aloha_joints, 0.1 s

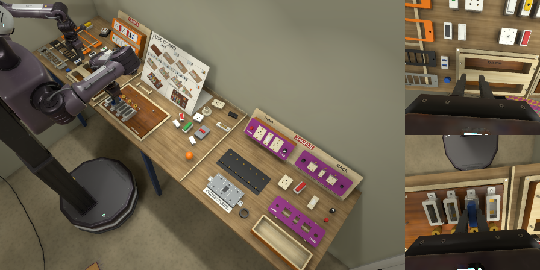R joints 102 10 -124 109 -57 0 6, 369 -20 66, 1 0 -100, 0 100 0, 17. L joints 98 71 -107 110 -80 -1 -51, 420 343 131, 0 0 -100, 0 -100 0, 28. Torso joints 807. Base. Camera -44 -1029 1270, 40 35 -85, 67 -74 0
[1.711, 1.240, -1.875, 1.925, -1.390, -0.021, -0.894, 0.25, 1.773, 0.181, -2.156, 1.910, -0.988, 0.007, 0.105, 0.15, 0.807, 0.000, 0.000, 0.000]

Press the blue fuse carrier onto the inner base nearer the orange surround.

[1.710, 1.240, -1.876, 1.926, -1.389, -0.021, -0.893, 0.25, 1.774, 0.184, -2.156, 1.911, -0.989, 0.008, 0.102, 0.29, 0.807, 0.000, 0.000, 0.000]
